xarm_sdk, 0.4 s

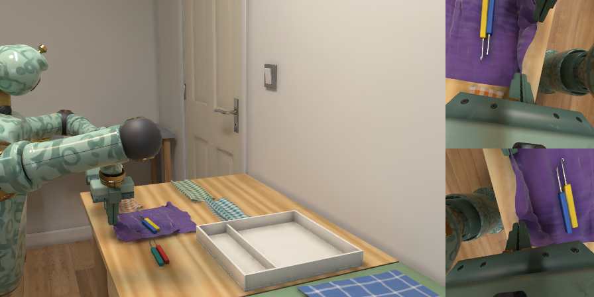R 398 -30 46, -1 21 -98, 100 1 -1, 2. L 411 107 44, 0 -46 -89, -100 0 0, 2. Base. Camera 189 -1307 521, 39 90 -21, 92 -40 -1
right.set_servo_cartesian([397.8, -30.0, 46.3, -179.5, -11.9, 90.2])
right.set_gripper_position(12)
left.set_servo_cartesian([410.6, 107.2, 43.9, 179.8, -27.1, -90.1])
left.set_gripper_position(13)
base.move(0.0, 0.0, 0.0)

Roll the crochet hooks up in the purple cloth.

right.set_servo_cartesian([389.8, -30.5, 27.8, -179.6, -12.4, 90.2])
right.set_gripper_position(29)
left.set_servo_cartesian([399.2, 107.8, 28.4, 179.8, -27.1, -90.2])
left.set_gripper_position(33)
